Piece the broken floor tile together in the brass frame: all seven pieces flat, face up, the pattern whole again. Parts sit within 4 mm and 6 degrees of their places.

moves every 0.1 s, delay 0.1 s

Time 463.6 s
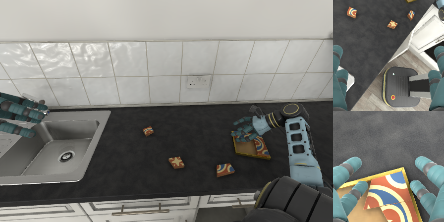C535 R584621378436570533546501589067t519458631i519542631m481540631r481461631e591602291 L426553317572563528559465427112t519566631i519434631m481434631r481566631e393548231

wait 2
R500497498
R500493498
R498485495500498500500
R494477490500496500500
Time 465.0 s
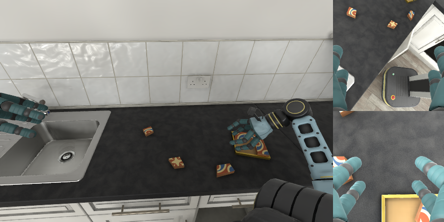C535 R568610355431571514519499598067t519458631i519542631m481541631r481459631e600598276 L426553317572563528559465427112t519566631i519434631m481434631r481566631e393548231

R467510450500481500500
R471512456500483501500
R479511468500487501500
R487507480499492501500
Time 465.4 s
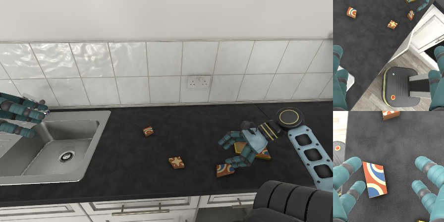C535 R557613338430571499497499600067t519458631i519542631m481541631r481459631e600599267 L426553317572563528559465427112t519566631i519434631m481434631r481566631e393548231

R494503489
R498501495
hold
hold
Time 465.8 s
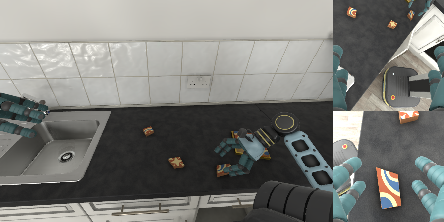C535 R554615333430571493491500600067t519458631i519542631m481541631r481459631e600600265 L426553317572563528559465427112t519566631i519434631m481434631r481566631e393548231

hold
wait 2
R500504499
R500508499
R500514500
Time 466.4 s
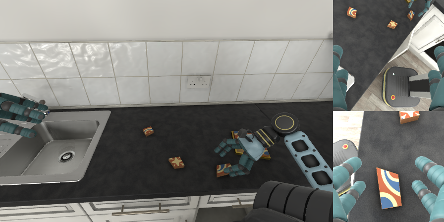C535 R554616333429571493490500600067t519458631i519542631m481541631r481459631e600600265 L426553317572563528559465427112t519566631i519434631m481434631r481566631e393548231

R500517500501500499500
R500516500
R500512499
R500507499
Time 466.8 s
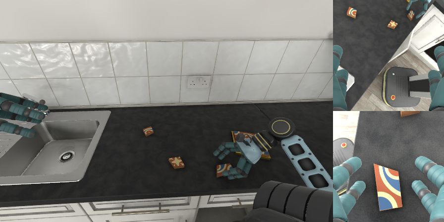C535 R554621334430571493490500600067t519458631i519542631m481541631r481459631e599601263 L426553317572563528559465427112t519566631i519434631m481434631r481566631e393548231

hold
hold
hold
Rt500506500i500494500m500494500r500507500
Rt500512500i500488500m500488500r500513500
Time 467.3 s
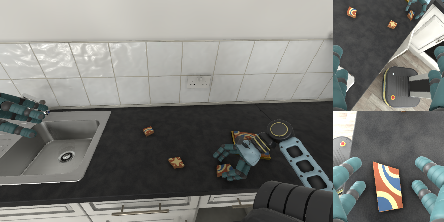C535 R554623334430571493490500600067t519458631i519542631m481541631r481459631e598601263 L426553317572563528559465427112t519566631i519434631m481434631r481566631e393548231

Rt500512500i500488500m500488500
Rt500512500i500488500m500488500r500512500
Rt500511500i500488500m500488500r500511500
Rt500506499i500490498m500490498r500510498
